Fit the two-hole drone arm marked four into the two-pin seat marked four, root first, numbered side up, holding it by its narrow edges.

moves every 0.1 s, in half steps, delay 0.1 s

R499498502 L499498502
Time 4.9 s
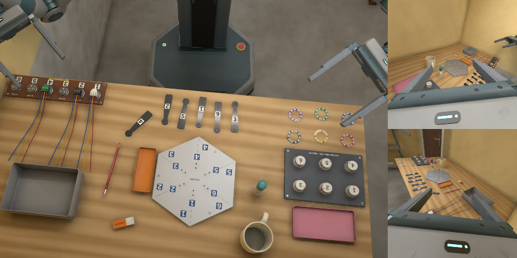C569 R396720375561541432428495431128e370761467 L580707347419528448441472576128e660733450

L492498503497502497500
L479500505494504493500
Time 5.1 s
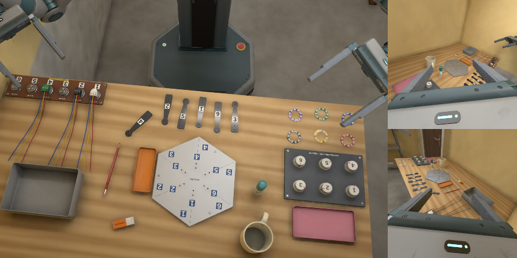C569 R396720375561541432428495431128e370761467 L580707347419528448441472576128e660733450

L459502506488508487500
L440504505484512481500
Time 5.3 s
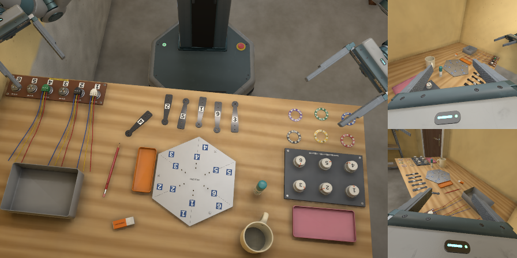C569 R396720375561541432428495431128e370761467 L578708347419529449442475577128e660733449

L427504507479516475500
L416508507476518472500
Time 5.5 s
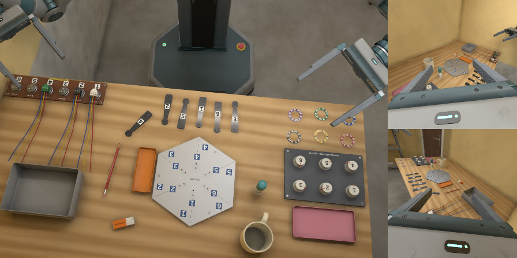C569 R396720375561541432428495431128e370761467 L572708347419531450444483581128e658733446

L414510508475522471500
L411512509475524471500
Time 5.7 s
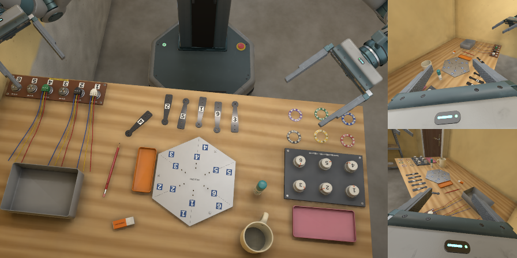C569 R396720375561541432428495431128e370761467 L564709348419535453448495585128e656733441

L415514511475524471500
L415516511475524471500
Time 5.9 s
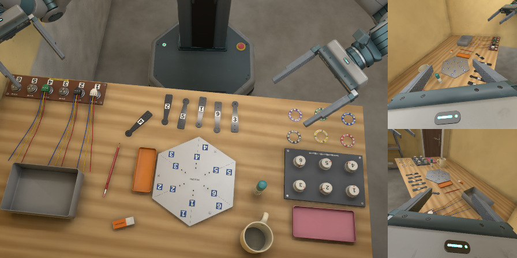C569 R396720375561541432428495431128e370761467 L556711348419539456454506589128e653734435

L417518509476526472500
L420518508476528472500
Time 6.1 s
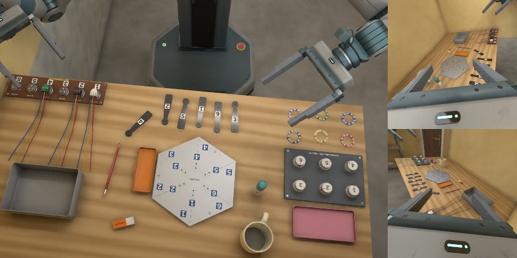C569 R396720375561541432427495431128e370761467 L546713349420544460465520592128e647734426

R501498503 L424520510478528473500
L426522510478528474500
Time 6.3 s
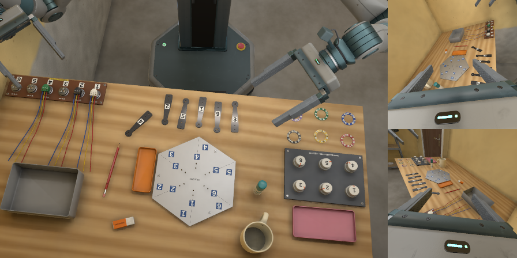C569 R395720375561541432427495431128e370761467 L541714349420547463473527592128e644733423

L426522509478530474500
L428522509478530474500
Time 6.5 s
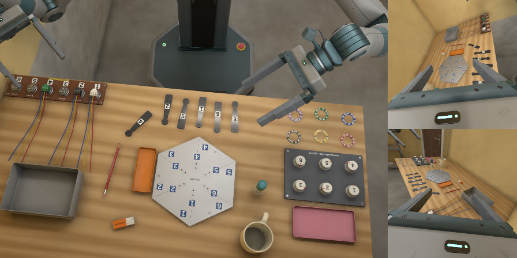C569 R395720375561541432428495431128e370761467 L534717350421551466484535592128e640733418

L431522508477530476500
L431524508477530476460
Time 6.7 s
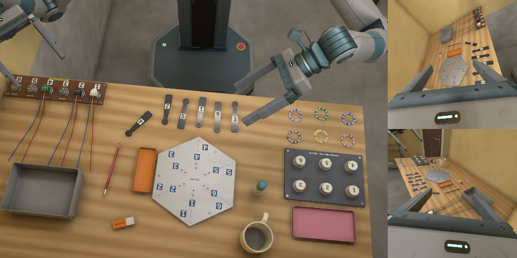C569 R395720375561541432427495431128e370761467 L527719351422555470496543590128e635732412

L433524509477532476460
L434524509479532477460
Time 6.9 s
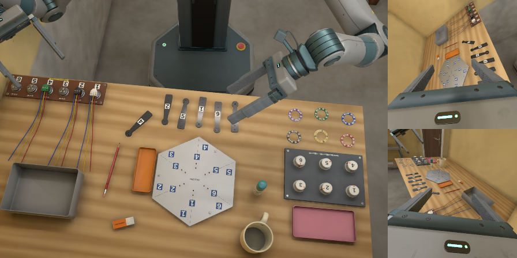C569 R395720375561541432427495431128e370761467 L520721351424559474508549587105e630732408

L437524508479532477460
L437524508479532477460
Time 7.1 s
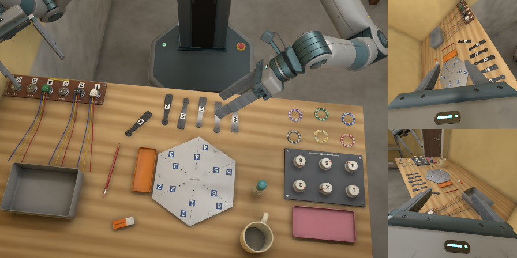C569 R395720375561541432427495431128e370761467 L514724352426563477521554581066e625731403

L439526509478534479500
L440526507478534479500
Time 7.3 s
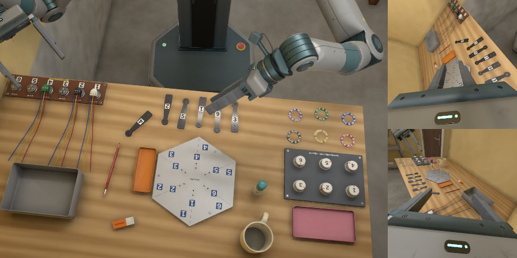C569 R395720375561541432427495431128e370761467 L508726352428567481534557575040e620729399

L441526508478534479500
L441526508478534479500
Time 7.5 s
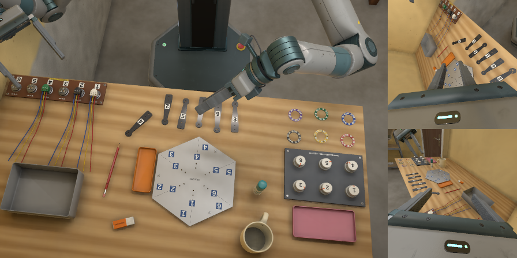C569 R395720375561541432427495431128e370761467 L503729353431570484545560566040e614728396

L444526507478534479500
L446528507480534480500
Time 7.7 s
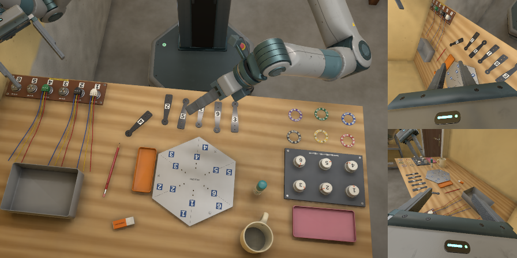C569 R395720375561541432427495431128e370761467 L497731353434574486556560556040e609726392

L447528506480534480500
L446528507480534480500
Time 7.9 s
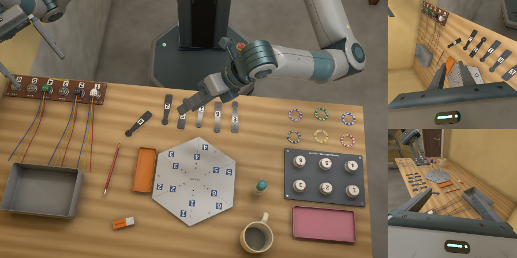C569 R395720375561541432427495431128e370761467 L492734354438577489566560546040e603724389

L447528506479534481500
L448528506479534481500
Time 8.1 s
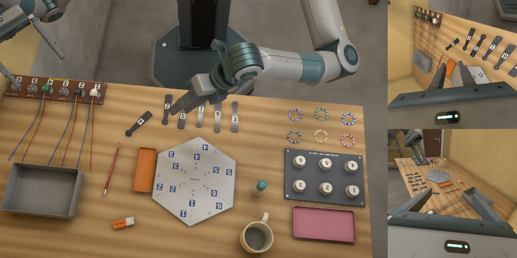C569 R395720375561541432428495431128e370761467 L487737354442581490574558534040e598723387

L449530504479536481500
L451530505480536480500
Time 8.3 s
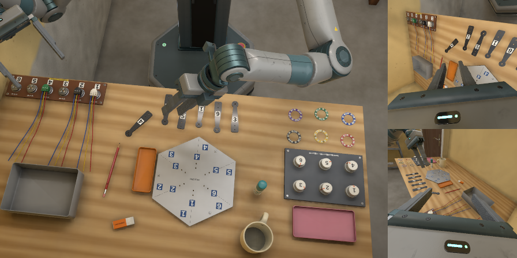C569 R395720375561541432428495431128e370761467 L480741354447584492582554518040e589720384

L451532505480536480500e431486485
L451530505480534480500
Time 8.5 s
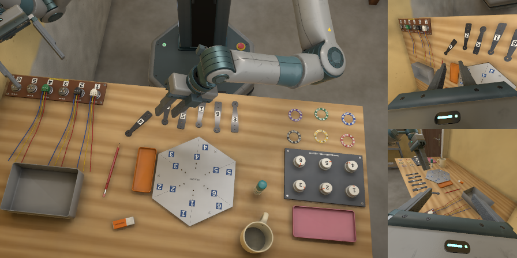C569 R395720375561541432428495431128e370761467 L477743355450586492586550509040e586719383

L451532505480534480500
L454532504480536480500
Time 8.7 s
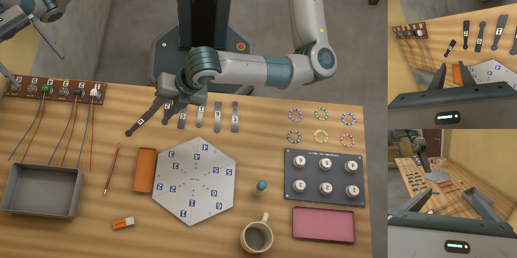C569 R395720375561541432427495431128e370761467 L472746355455589492589545496040e580718382

L454534502479536481500
L456534503482536480500
